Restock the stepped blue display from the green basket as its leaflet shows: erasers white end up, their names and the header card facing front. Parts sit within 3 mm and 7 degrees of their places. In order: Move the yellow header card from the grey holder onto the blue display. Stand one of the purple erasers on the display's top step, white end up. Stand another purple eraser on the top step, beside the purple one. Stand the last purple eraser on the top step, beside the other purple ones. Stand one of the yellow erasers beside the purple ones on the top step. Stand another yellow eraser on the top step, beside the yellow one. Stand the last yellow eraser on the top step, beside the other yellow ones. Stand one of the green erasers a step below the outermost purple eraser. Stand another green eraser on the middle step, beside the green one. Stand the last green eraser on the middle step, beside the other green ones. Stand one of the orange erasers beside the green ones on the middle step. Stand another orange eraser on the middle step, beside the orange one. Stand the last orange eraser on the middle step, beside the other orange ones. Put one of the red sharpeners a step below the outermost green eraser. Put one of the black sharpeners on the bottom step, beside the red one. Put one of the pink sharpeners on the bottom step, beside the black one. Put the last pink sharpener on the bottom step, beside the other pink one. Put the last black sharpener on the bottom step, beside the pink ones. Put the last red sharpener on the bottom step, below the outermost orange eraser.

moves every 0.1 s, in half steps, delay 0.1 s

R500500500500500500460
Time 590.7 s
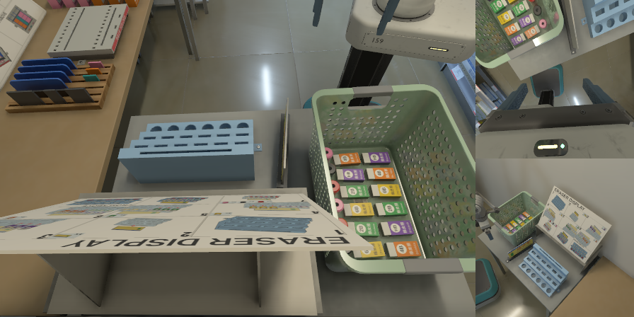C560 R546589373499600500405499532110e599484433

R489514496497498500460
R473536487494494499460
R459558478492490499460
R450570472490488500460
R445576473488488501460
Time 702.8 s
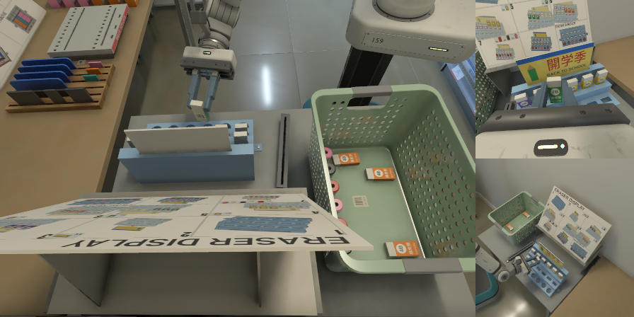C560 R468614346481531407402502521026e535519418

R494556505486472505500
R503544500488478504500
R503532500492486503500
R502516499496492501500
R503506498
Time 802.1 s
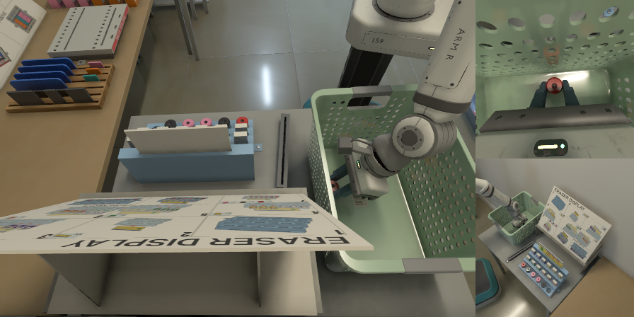C560 R542649313458591500499499600030e584521368

R506424505496496501500
R504410509490492500500
R504398515487488502500
R504394519488484507500
R502394523486478511500
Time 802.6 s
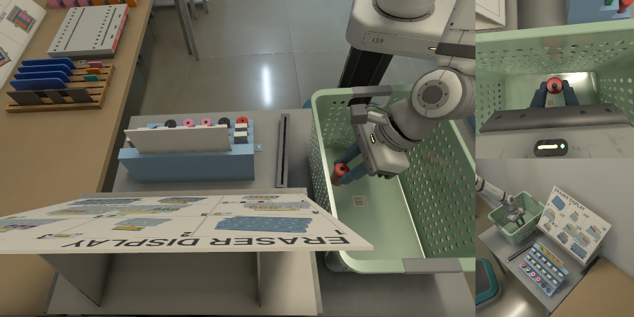C560 R543626315457590490492507599030e589504384

R499394526485474514500
R493400530485472516500
R481408531487470517500
R459426533490468517500
R436444535494468515500
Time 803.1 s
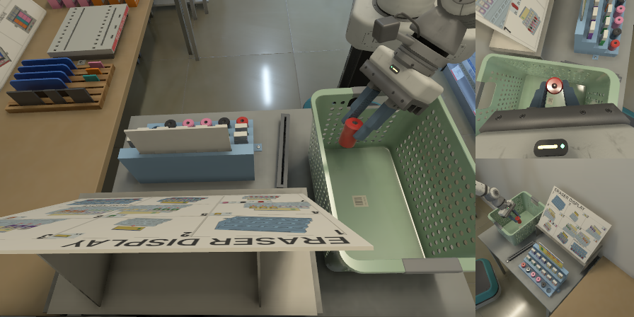C560 R541601322451581469468517593030e594491405

R416472537497468512500
R405492536501470512500
R400510537503472510500
R402518535503474508500
R403524537503474508500
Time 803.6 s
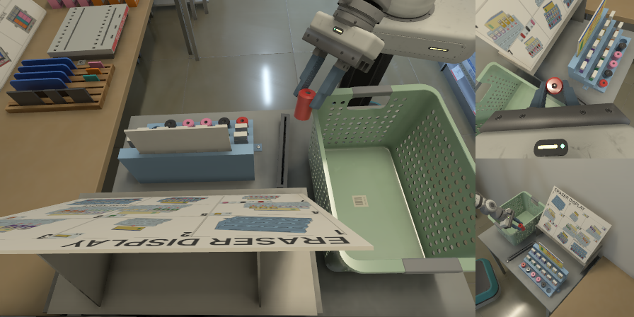C560 R519595332454575453440513579030e587489415

R403526537505474506500
R403528537505476506500
R406530537503476508500
R407532539503474508500
R407534539503474508500
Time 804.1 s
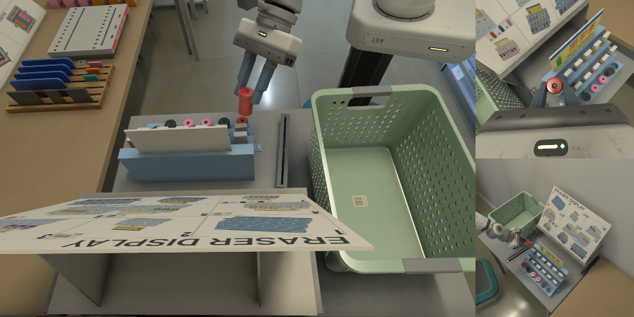C560 R490604343463574444420505560030e565497415

R407534539502474506500
R407534539502474506500
R407534539506474505500
R409536538508474504500
R407538536508474501500
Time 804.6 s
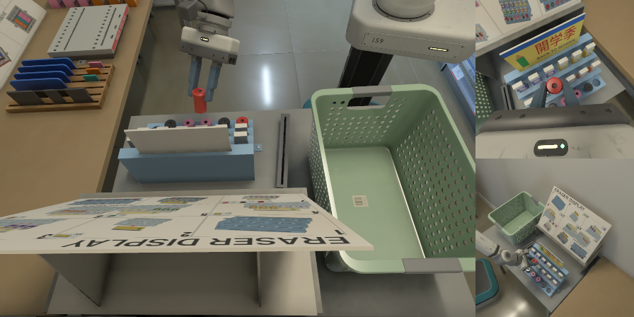C560 R467612353473575439408499540030e547507417

R409540535512474499500
R411544528516474498500
R417550519518474497500
R426556510518478497500
R437558502518480497500
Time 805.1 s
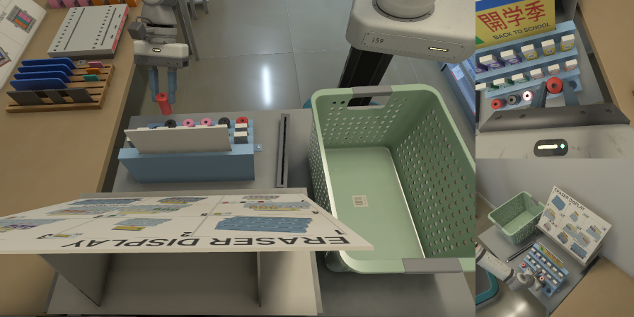C560 R443624361489583445401498515030e526530418

R453552497516484498500
R468546494514488499500
R481532494510492500500
R489520496507494500500
R496510498
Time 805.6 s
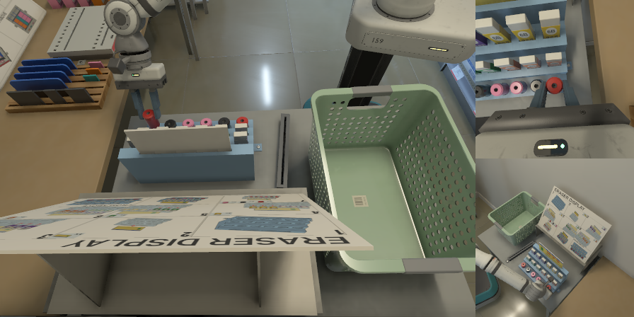C560 R431638361499590457400499501030e516556413

R497504500
hold
R500500500
hold
hold
R501506502
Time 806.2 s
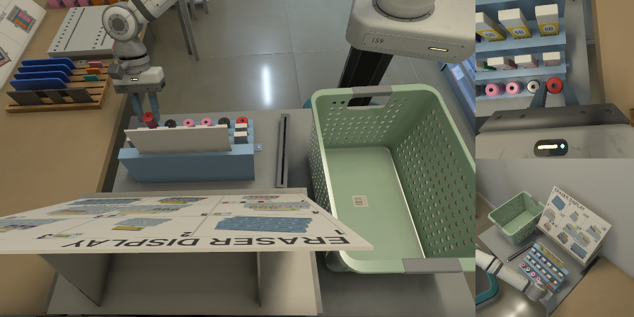C560 R431639361499591458400499500030e515557413

R501514502501500502500
R500516500
R500514500
R500512500
R500512500
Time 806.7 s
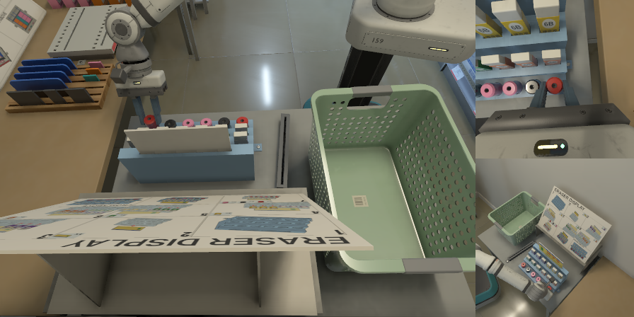C560 R431643361499591458400498500030e515558413

R500514500
R500520500
R500520500
R500516500
R500508500
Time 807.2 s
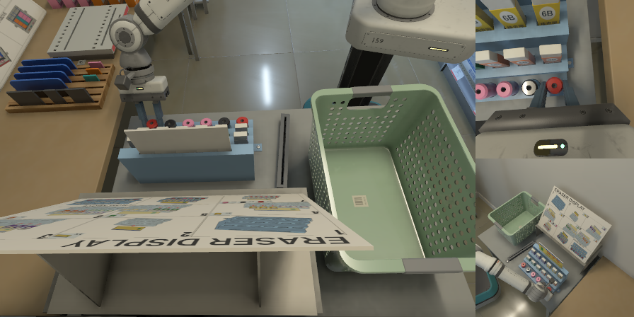C560 R431648361499591458400499500030e514562412

hold
hold
R501500502500500500510
hold
hold
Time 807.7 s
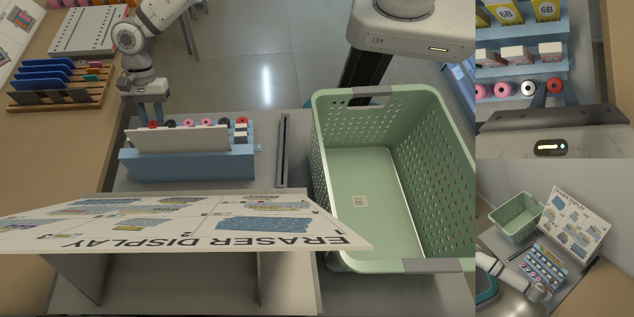C560 R431648361499591458400498500030e514561412

hold
hold
R500500500
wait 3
R499478506
R501454514
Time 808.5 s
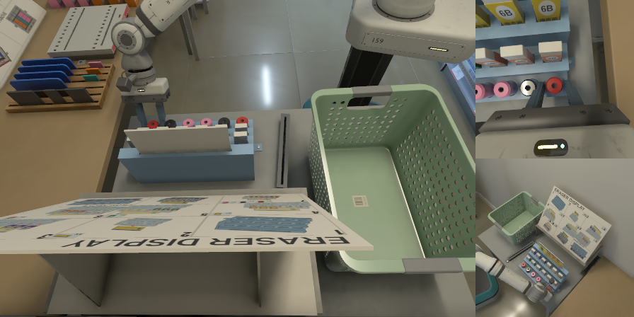C560 R431648361499591458400499500040e514562412

R500434530
R499430543
R499432553
R501438559
R501450552
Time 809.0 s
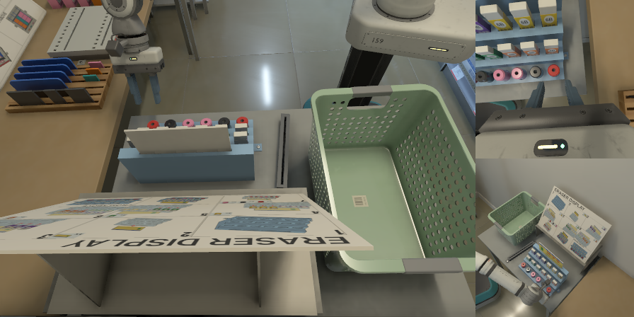C560 R431629373498591458400498500040e517546420

R500466537
R500484520
hold
hold
hold
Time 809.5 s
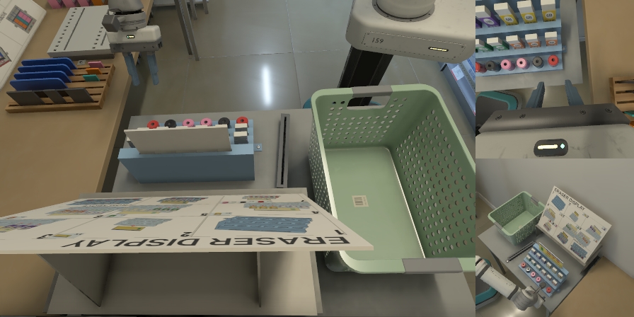C560 R431625378499591458400498500040e518542423

hold
hold
hold
hold
hold
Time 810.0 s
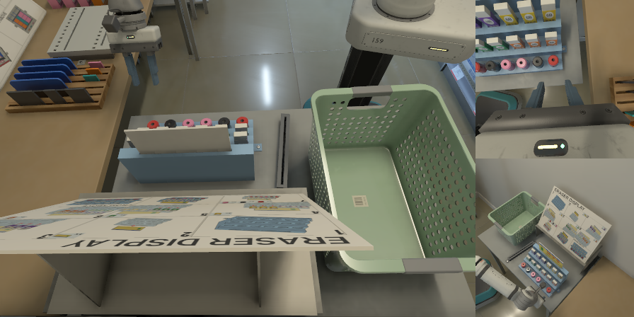C560 R431625378499591458400498500040e518543423

R500498500
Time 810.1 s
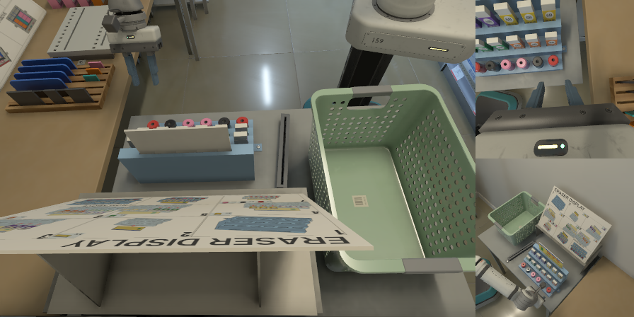C560 R431625378499591458400498500040e518543423

done
